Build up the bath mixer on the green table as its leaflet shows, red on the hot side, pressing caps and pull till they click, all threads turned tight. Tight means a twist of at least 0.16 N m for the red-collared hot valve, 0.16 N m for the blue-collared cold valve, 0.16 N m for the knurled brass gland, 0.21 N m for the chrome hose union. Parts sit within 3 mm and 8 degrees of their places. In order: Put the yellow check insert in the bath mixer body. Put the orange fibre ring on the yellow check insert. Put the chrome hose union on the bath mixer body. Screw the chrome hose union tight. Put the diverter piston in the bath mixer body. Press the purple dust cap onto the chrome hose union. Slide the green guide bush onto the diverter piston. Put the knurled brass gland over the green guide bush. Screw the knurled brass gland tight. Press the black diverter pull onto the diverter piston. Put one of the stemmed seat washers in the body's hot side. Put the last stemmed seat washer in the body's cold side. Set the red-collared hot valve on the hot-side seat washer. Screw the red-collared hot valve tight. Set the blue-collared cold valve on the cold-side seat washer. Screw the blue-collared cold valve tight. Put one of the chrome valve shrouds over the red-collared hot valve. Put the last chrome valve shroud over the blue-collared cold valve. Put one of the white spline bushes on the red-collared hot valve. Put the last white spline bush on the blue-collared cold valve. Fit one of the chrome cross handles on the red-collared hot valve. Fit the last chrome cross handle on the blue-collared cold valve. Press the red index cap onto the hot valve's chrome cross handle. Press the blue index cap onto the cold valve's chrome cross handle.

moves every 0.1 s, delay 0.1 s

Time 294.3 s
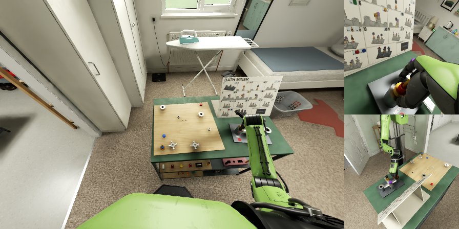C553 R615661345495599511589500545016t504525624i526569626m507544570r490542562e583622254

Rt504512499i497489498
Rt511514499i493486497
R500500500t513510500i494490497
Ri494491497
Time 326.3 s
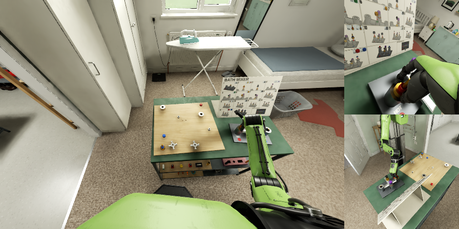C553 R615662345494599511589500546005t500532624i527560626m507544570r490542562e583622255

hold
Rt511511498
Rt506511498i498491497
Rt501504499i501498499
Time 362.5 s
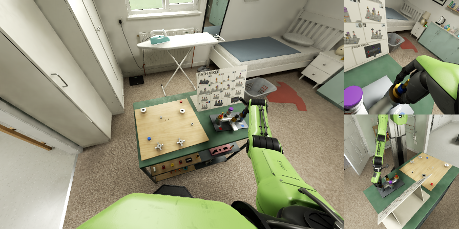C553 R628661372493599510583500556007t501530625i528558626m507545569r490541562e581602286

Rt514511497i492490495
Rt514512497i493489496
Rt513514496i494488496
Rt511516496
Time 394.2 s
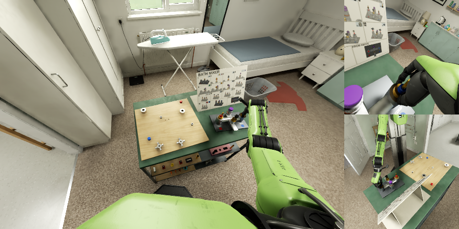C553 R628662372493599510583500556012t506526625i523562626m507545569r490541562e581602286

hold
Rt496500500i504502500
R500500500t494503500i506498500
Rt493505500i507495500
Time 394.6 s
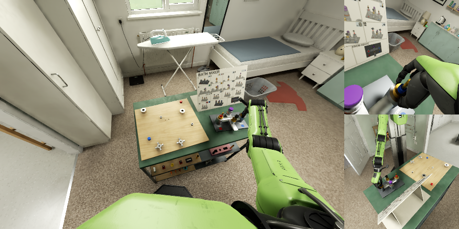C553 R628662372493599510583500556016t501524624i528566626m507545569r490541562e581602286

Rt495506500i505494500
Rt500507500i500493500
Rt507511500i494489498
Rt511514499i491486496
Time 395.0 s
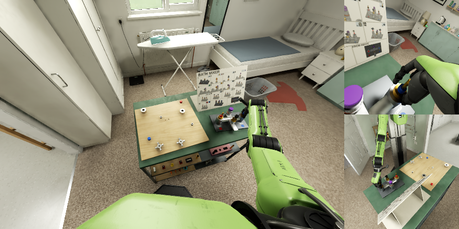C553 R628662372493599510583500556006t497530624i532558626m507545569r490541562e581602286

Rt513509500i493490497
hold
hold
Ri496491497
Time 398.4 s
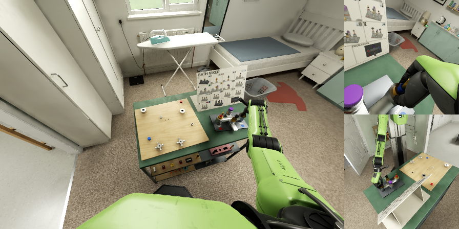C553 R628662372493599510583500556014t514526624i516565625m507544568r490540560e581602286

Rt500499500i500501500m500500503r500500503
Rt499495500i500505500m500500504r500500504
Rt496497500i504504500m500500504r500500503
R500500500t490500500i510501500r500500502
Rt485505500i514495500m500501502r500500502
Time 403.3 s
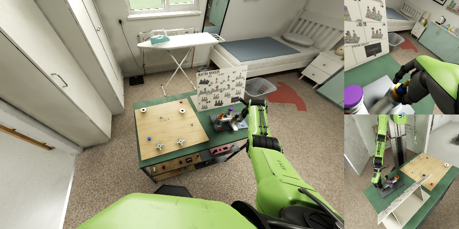C553 R628662372493599510583500556005t497531624i532558625m507545577r490540568e581602286

Rt509505500i496495499
Rt509504500i495496498
Rt511504499i494497497
Rt512504499i493497497
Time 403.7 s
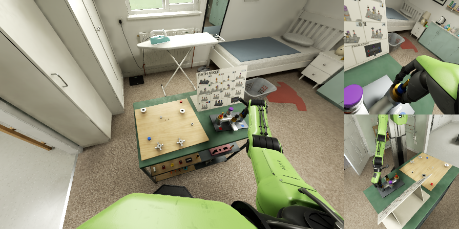C553 R628662372493599510583500556004t499532624i529557626m507545577r490540568e581602286

Rt515504499i493497498
Rt516504499i492497498
Rt514507499i493496499
R503500498t512508498i494494498
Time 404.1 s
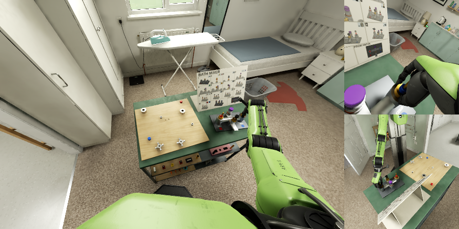C553 R628662372493599510583500556011t505527624i522562625m507545577r490540568e582602286

Rt509500500i496502500
Rt508498500i497504500
R498500501t506496500i498506500
R499500501t500498500i502504500
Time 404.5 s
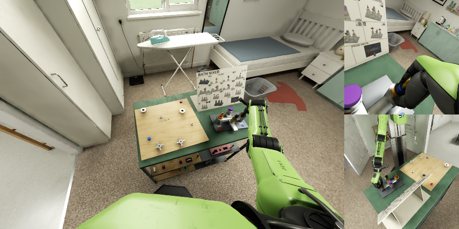C553 R629662372493599510583500556017t513523624i515565625m507545577r490540568e581602286

Rt491500500i509501500
Rt484505500i515496500
Rt483509500i515492500
Rt490509500i509491500
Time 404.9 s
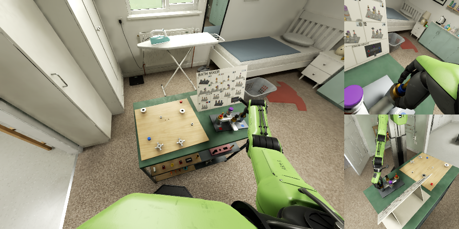C553 R628662372493599510583500556019t507523625i524568625m507545577r490540568e581602286

Rt499510500i502491499
Rt506510499i496491498
Rt508510499i494491498
Rt508506500i495495499
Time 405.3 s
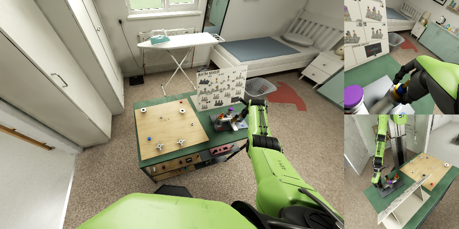C553 R628662372493599510583500556004t498532625i531557625m507545577r490540568e581602286

Rt509505500
Rt510505500i495497498
Rt511504500i494497498
Rt513504499i493498498
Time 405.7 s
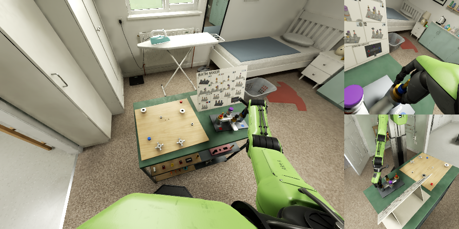C553 R628662372493599510583500556005t498531624i528558625m507545577r490540568e581602286

Rt515504499i493497498
Rt516505499i494496498
R503500498i494496498
Rt511508499
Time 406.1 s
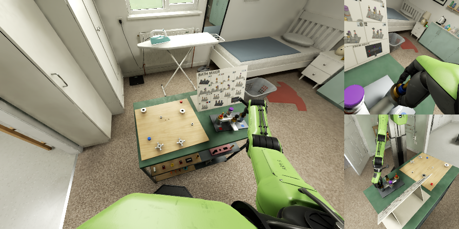C553 R628662372493599510583500556013t506526624i520563625m507545577r490540568e581602286

Rt507507499i498496499
R499500500t506501500i500501500
Rt505496500i500505500
R499500500i500505500
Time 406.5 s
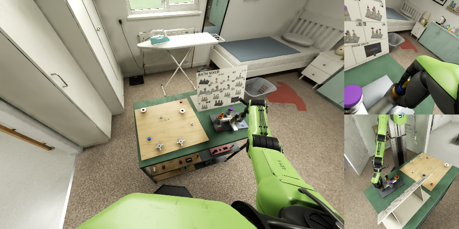C553 R628662372493599510583500556016t510524624i517565625m507545577r490540568e581602286

hold
Ri499502500
hold
Ri501500500
Rt501501500i499501500m500499499r500500499
Rt502501500m499499498r500500498
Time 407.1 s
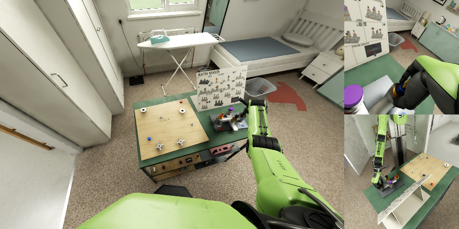C553 R628662372493599510583500556021t513521624i517570625m507545577r490540568e581602286

hold
Rt501505500i499496500
hold
Rt500505500i499496500
Rt500499500i500495500
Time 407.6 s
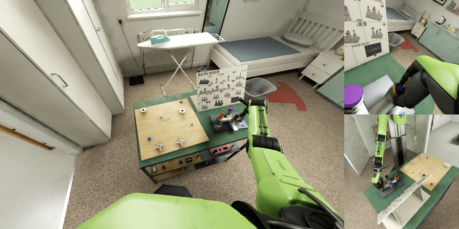C553 R628662372493599510583500556016t515524625i515567625m506544575r490540566e581602286

Rt500499500i500497500
Rt501507498i501494498m500500499r500500499
Rt501510498i501493498m500500497r500500498
Ri501493498r500500497
Rt501510498i501493498m500500497r500500497
Rt500511498i501491498m500500497r500500497
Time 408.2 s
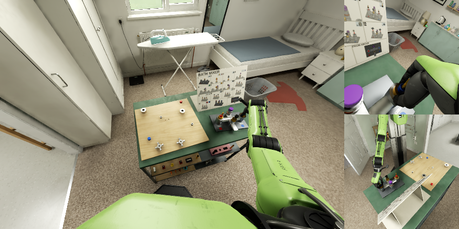C553 R628662372493599510583500556015t515525624i515565625m506544572r490540564e581602286

Rt500512497i501490497m500500497r500500497
Rt501513497i502488497m500500502r500500502
Rt500497500i500503500m500500504r500500504
Rt499495500i501505500m500500505r500500505
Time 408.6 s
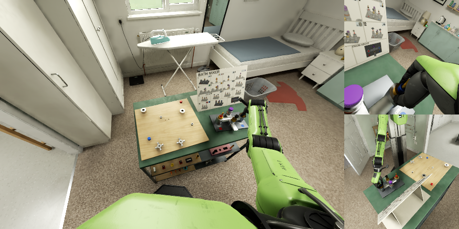C553 R628662372493599510583500556014t515526624i516565625m506544571r490540563e581602286

Rt494496500i506504500m500501504r500500503
Rt487501500i512499500m500501503r500500502
Rt484506500i516494500m500501502r500500502
Rt487509500i511492500m500500502r500500502
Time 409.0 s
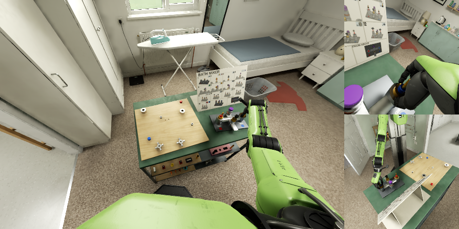C553 R628662372493599510583500556020t509522624i522569625m506544575r490540567e581602286

Rt497510500i503490499
Rt507514499i494486497r500500501
Rt514517498i491483494m500501501r500500501
Rt516511499i493488495
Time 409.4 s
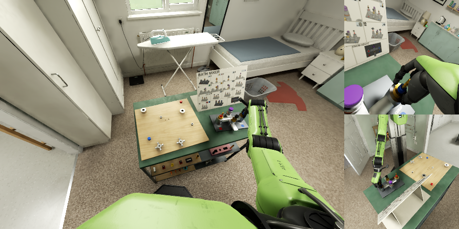C553 R628662372493599510583500556005t499531625i530557625m506544577r490540569e581602286

Rr500500501
Rt516511498i492489495m500500501
Rt517512497
Rt518513497i492488494
Rt518514496i493488494
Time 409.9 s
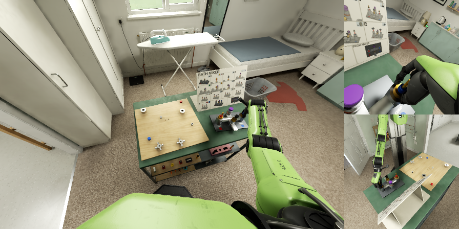C553 R628662372493599510583500556008t503529624i527558625m506545579r490540570e581602286

Rt515516495i493488494
R503500498t515517495
Ri496486495r500500501
Rt508498500i494505500
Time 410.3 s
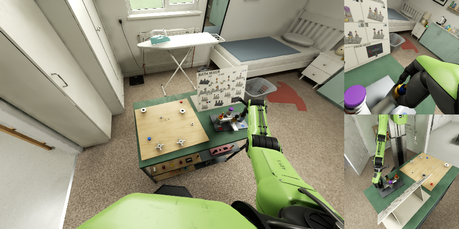C553 R628662372493599511582500557011t507526624i521561625m506545579r490540570e581602286

Rt508496500i495507500
Rt505495500i497508500
Rt497497500i503504500
R500500499t490500500i510501500
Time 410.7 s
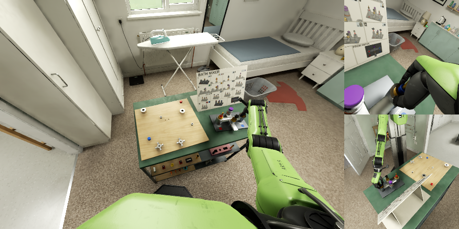C553 R628662372493599511583500556019t515522624i515567625m506545579r490540571e581602286

Rt484505500i515495500
Rt484508500i514492500
Rt492510500i507491500
R500500500t504513500i498488498
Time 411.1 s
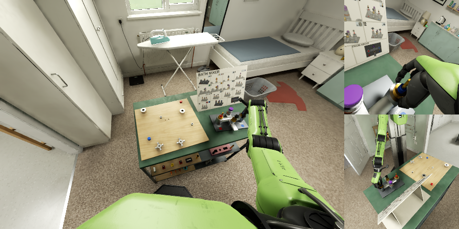C553 R628662372493599510583500556016t500524625i530565625m506545579r490540571e581602286

Rt513517498i492484495
Rt514517497i490484494
Rt515511499i492488496
Rt516511499
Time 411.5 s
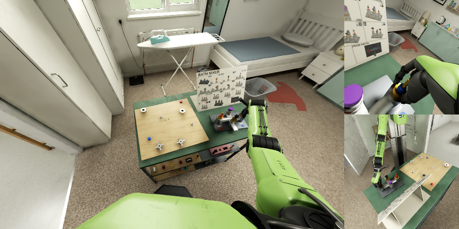C553 R628662372493599510583500556005t499531624i530557624m506545579r490540571e581602286

Ri494489495
Rt516513498
hold
Rt516513497i494488494
hold
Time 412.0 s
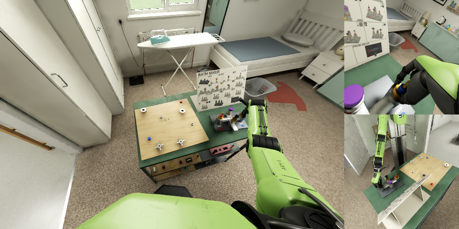C553 R628662372493599510583500556007t501530624i527558625m506545579r490540571e581602286

hold
Rt517514497i496488495
Rt504496501i500506501
Rt503494501i501508501
Rt502494501i502507501
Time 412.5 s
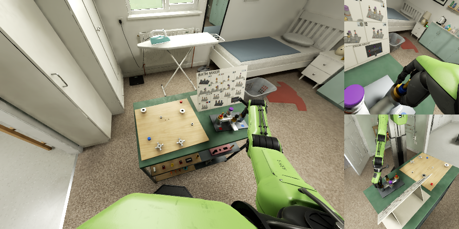C553 R628662372493599510582500557009t501529623i525560625m506545579r490540571e581602286

Rt498498500i504502500
Rt495503500i507497500
Rt493505500i507495500
Rt496506500i504495500
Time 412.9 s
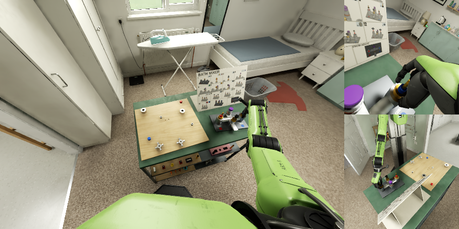C553 R628662372493599510583500556015t500525624i531565625m506545579r490540571e581602286

Rt503509500i498492498
Rt511514499i492486496
Rt514517498i490483494
Rt516511500i492488496
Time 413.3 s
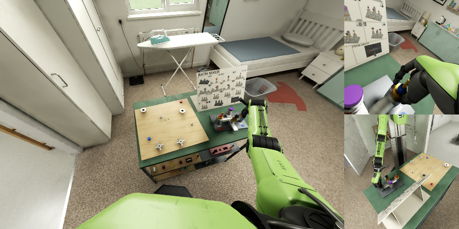C553 R628662372493599510583500556005t499531624i531557624m506545579r490540571e581602286

hold
Rt516511499
Ri494489495
hold
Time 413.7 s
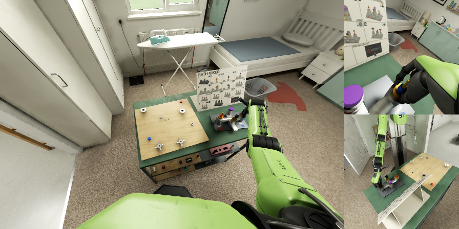C553 R628662372493599510583500556006t501530625i528557625m506545579r490540571e581602286

hold
Rt515513498i494489495
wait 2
Rt502498500i501503500
Rt500496500i503506500
Ri504506500
Rt499498500i504503500
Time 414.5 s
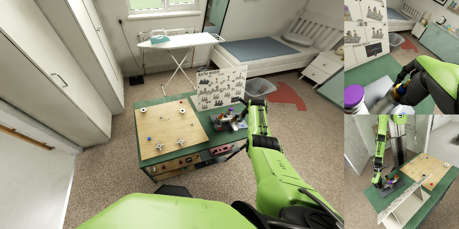C553 R628662372493599510583500556010t500528624i527561625m506545579r490540571e581602286

Rt497500500i504500500
Rt496502500i504497500
Rt496503500
Rt501506501i499494500
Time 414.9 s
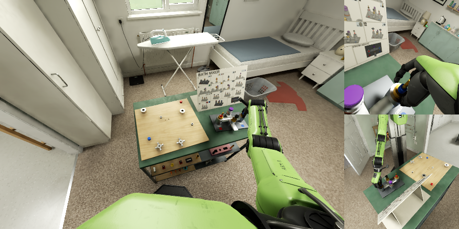C553 R628662372493599510583500556012t498527624i533563625m506545579r490540571e581602286

Rt508511500i493489498
Rt514516498i490484495
Rt517511499
hold
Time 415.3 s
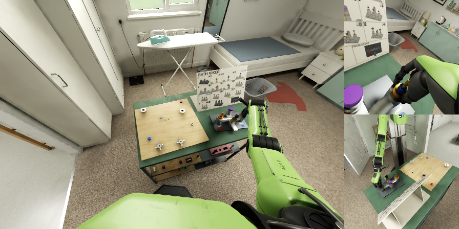C553 R628662372493599510583500556004t499532624i530557625m506545579r490540571e581602286

hold
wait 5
Ri493488495
Rt502500500i500502500
Rt500498500i502504500
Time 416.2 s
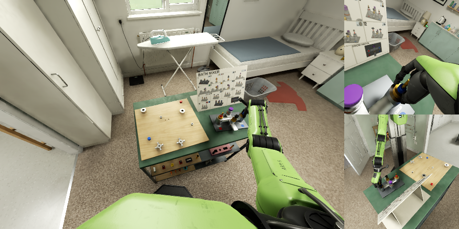C553 R628662372493599510583500556005t499531624i529557625m506545579r490540571e581602286

Rt498497500i504505500
hold
Rt498499500i502501500
Ri502500500
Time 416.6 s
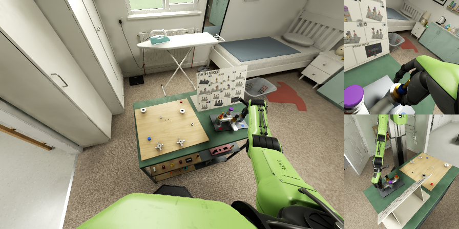C553 R628662372493599510583500556010t497528624i533562625m506545579r490540571e581602286

Rt498501500
R501500499t500503500i499497500
Rt506508500i495492499
Rt512514499i491485496
Rt515516498i491484494
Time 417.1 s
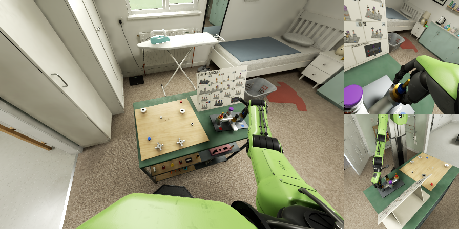C553 R629662372493599510583500556004t498532624i531557624m506545579r490540571e581602286

R499500501t516510500i493488496
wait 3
Rt515511499
hold
Ri493488495
hold
hold
Rt511513499i496489496
Rt504504500i501498498
